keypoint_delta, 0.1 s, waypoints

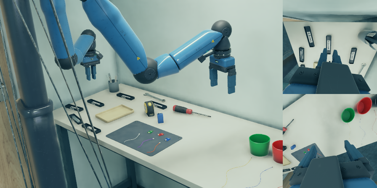R 263 593 1492, 0 100 0, 49 0 -87, 94. L -335 710 2080, -6 100 -1, 83 6 56, 21. Base. Camera 1654, -3 37 93, 100 9 0

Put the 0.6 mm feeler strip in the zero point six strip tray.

R501500500 L565491552470491553471493550 B500500500
